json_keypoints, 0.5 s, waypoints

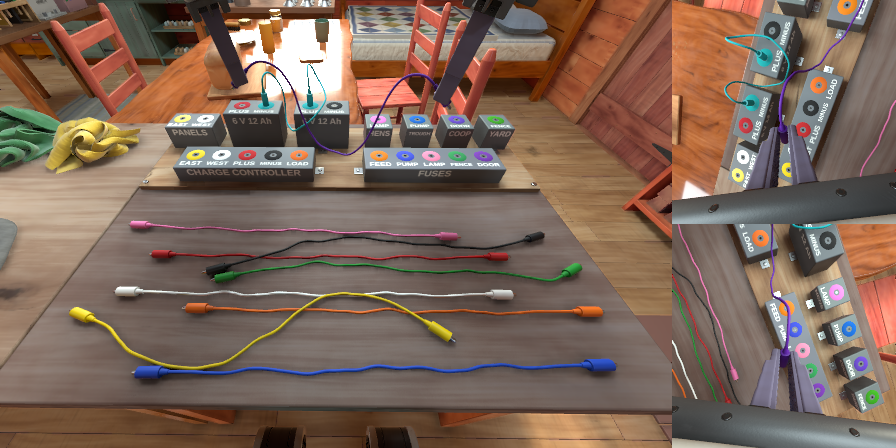R 574 -171 210, 18 12 -98, 86 -50 10, 13. L 642 173 211, 33 -5 -94, -86 -43 -27, 13. Base. Head 0 49. Camera 148 0 378, 66 0 -75, 0 -100 0
{"right": {"points": [552.3, -185.5, 326.7, 560.0, -162.9, 208.0, 588.3, -179.2, 211.3]}, "left": {"points": [603.4, 178.3, 324.4, 628.4, 165.5, 206.5, 656.5, 179.6, 215.5]}, "base": [0.0, 0.0, 0.000], "head": [0.002, 0.850]}

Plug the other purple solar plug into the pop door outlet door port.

{"right": {"points": [552.3, -185.7, 326.6, 565.4, -166.2, 208.4, 582.9, -176.3, 210.5]}, "left": {"points": [603.4, 178.5, 324.4, 633.8, 168.5, 208.3, 651.0, 177.1, 213.8]}, "base": [0.0, 0.1, -0.043]}
